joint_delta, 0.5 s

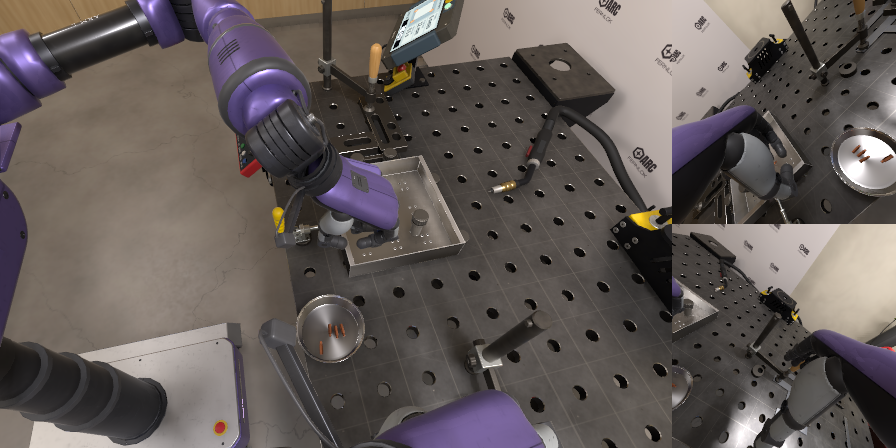R joints 90 50 -61 117 65 -97 59, 738 -314 289, 0 0 -100, 100 0 0, 168, tips 26 -19 216, 37 182 218, 7 183 219, -22 184 213, -49 181 180. L joints 100 26 -90 106 66 -87 72, 741 77 142, -12 11 -99, -98 12 13, 5, tips 29 -60 195, 30 -106 198, 11 -75 129, -17 -70 115, -38 -68 105. Torso joints 417. Camera 606 -301 826, 14 53 -83, 97 -23 2

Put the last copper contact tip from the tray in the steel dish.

R497501498501497502501500t500500500i500500500m500500500r500500500l500500500 L449654514535411720322500t500500500i501501500m499498502r500500501l500500500 T503
